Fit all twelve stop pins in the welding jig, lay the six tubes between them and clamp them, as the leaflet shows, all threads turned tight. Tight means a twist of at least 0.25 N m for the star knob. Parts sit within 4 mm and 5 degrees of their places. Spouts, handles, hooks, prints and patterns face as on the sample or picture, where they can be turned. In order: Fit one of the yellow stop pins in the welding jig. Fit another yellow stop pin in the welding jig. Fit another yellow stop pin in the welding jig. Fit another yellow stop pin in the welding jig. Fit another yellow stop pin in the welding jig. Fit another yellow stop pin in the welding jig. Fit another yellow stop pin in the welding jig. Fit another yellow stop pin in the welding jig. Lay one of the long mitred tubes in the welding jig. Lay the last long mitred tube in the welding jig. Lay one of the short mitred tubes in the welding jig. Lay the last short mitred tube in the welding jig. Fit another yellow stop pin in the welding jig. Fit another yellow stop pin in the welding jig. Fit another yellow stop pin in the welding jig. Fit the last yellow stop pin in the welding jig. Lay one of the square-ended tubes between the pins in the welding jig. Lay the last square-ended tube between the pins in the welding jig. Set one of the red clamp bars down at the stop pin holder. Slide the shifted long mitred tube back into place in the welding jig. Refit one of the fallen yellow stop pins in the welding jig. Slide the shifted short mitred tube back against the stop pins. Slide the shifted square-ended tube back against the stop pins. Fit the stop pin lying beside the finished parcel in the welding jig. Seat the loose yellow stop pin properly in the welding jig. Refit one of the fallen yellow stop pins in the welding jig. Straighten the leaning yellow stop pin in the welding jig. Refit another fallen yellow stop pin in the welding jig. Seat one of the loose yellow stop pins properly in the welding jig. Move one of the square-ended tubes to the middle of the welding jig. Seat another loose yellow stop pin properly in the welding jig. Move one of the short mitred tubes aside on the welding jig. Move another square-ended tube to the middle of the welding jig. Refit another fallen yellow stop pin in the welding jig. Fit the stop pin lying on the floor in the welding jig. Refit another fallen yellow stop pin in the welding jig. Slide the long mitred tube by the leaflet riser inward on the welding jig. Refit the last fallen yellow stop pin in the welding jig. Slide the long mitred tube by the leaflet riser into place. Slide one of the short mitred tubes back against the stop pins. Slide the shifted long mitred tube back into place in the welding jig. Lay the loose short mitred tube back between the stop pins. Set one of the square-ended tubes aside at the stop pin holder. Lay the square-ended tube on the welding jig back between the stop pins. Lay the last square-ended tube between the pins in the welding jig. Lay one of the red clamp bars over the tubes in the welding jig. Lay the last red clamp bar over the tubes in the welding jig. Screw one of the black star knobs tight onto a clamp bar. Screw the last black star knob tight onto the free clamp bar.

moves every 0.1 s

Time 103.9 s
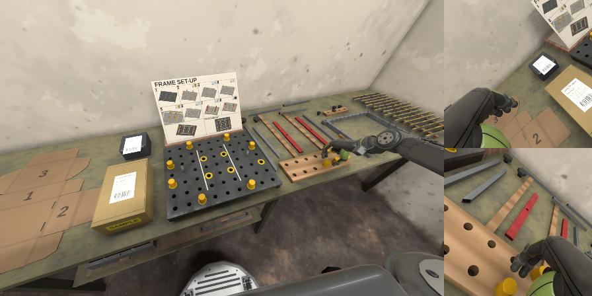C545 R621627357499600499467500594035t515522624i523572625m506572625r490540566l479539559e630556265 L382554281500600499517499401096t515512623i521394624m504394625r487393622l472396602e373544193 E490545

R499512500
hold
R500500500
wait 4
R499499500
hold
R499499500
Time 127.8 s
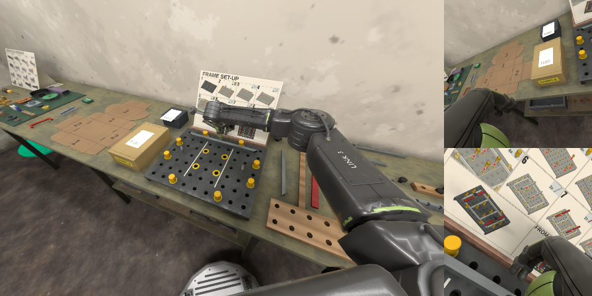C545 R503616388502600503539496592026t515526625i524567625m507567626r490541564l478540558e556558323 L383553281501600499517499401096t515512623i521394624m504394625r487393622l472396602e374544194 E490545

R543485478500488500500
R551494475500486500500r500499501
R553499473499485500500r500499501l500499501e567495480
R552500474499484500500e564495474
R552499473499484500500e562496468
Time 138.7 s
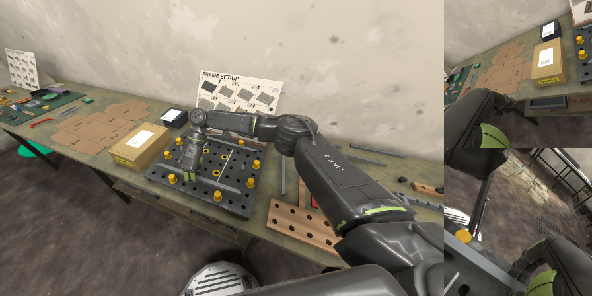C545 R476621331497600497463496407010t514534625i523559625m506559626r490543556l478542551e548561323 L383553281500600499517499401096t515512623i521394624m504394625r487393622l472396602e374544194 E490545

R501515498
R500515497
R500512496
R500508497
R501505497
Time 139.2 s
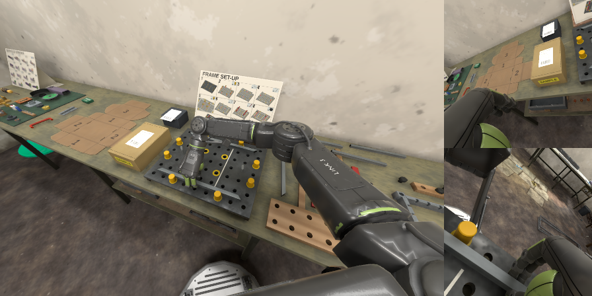C545 R475628330497600497463496407010t514534625i523559625m506559626r490543556l478542551e547566322 L383553281500600499517499401096t515512623i521394624m504394625r487393622l472396602e374544194 E490545

R501502498
hold
hold
R501500499t501509497i499495498m500494497
Rt500501500i500499500m500499500
Rt500498500i500502500m500502500
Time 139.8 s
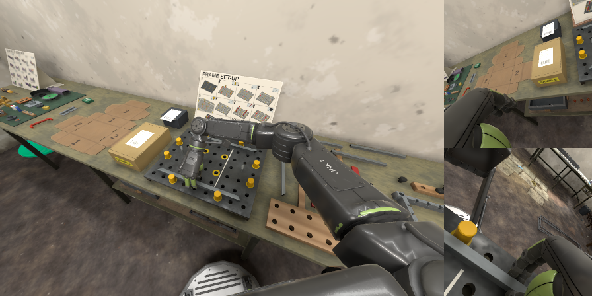C545 R475628330497600497463496407011t514533625i523559626m506559627r490543556l478542551e547567322 L383553281500600499517499401096t515512623i521394624m504394625r487393622l472396602e374544194 E490545

Rt500496500i500504500m500504500
Rt500492500i500509500m500510499r500499502l500499501
Rt501492500i500507500m500508499r500496504l501498505
Rt501492500i500504500m500504499r500499505l500499504
Rr500499503l501498504
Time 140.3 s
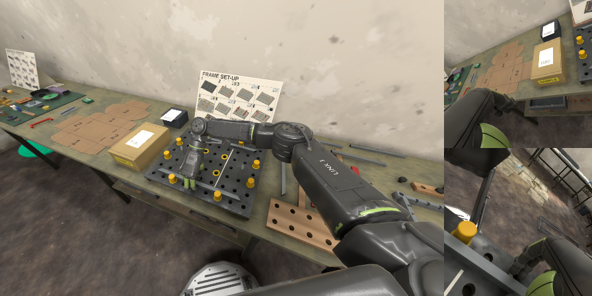C545 R475628330497600497463496407027t515525624i523567626m506568625r490541560l478540555e547567322 L383553281500600499517499401096t515512623i521394624m504394625r487393622l472396602e374544194 E490545

R502495500r500501504l500499504e498495501
R501486500t500501500l501499504e501489501
R503474500500501501500t500503500r500501503l500501503
R506463500500503500500r500500502l501500502
R516461502500507500500l500500501
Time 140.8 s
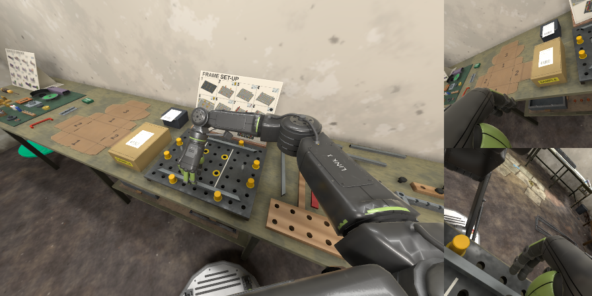C545 R477617330496600497460496409026t515526624i523567626m506567625r490541564l479539559e550561323 L383553281500600499517499401096t515512623i521394624m504394625r487393622l472396602e374544194 E490545

R529471505500513500500r500499501e540481501
R540484507500517500500r500499501
R544493508500519499500
R543497508500520499500
R542499508500520500500r500500501
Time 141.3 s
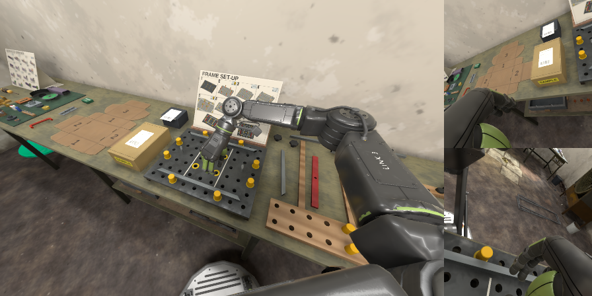C545 R497610334497600499432497427026t515526624i523567626m506567625r490540566l478539560e574555320 L383553281500600499517499401096t515512623i521394624m504394625r487393622l472396602e373544194 E490545

R542500508500520500500e546497484
R542500508500519499500e542495482
R542499508500519499500e540495480
R544500508500519500500e540497477
R543499508500519500500
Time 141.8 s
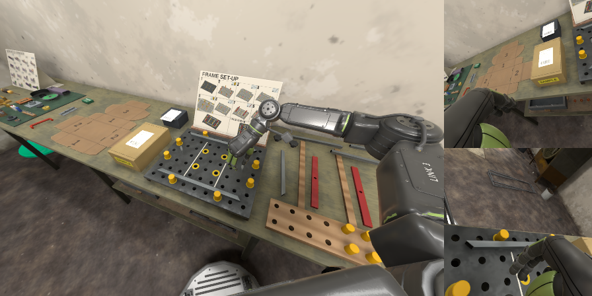C545 R517611339497600500412498452026t515526624i523567626m506567625r490540566l478539560e598554310 L382553281500600499517499401096t515512623i521394624m504394625r487393622l472396602e373544193 E490545

R543498509500520499500
R543499509500520499500
R542500508500519500500
R543500508500519500500
R542499508499519499500e523497474
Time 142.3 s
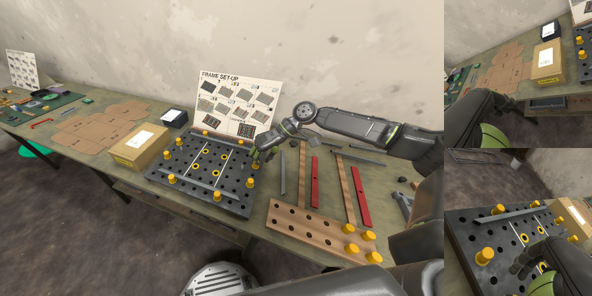C545 R542611344498600500400498491026t515526624i523567626m506567625r490540566l478539560e614554295 L382553281500600499517499401096t515512623i521394624m504394625r487393622l472396602e373544194 E490545

R543500508499519499500e520496474
R542502509500519499500e518498475
R541510509500519499500e515502476
R538518508500518500500e512504480
R532527506500515500500
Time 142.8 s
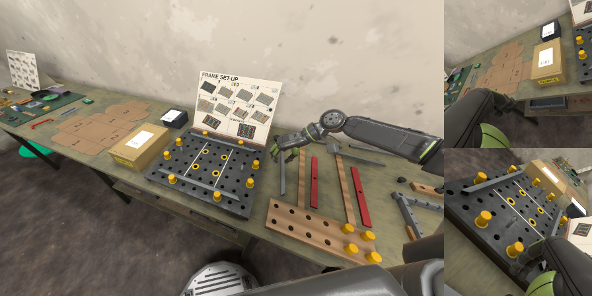C545 R563617348499600500403499525026t515526624i523567626m506567625r490540566l478539560e623555283 L382554281500600499517499401096t515512623i521394624m504394625r487393622l472396602e373544193 E490545

R522533505500510499500
R512533503500506499500
R505526501
R502517500
hold
